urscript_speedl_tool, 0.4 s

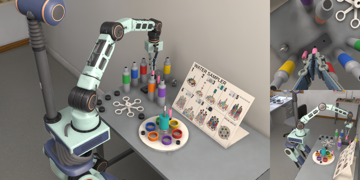R 110 1103 1737, 0 100 0, -93 0 -36, 4. Base. Camera 1264, 0 59 81, 100 0 0

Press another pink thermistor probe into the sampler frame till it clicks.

speedl(in_tool([0.102, 0.058, -0.195, 0.00, 0.00, 0.00]), a=5)
rq_move(255)
set_base([0.000, 0.000, 0.000])
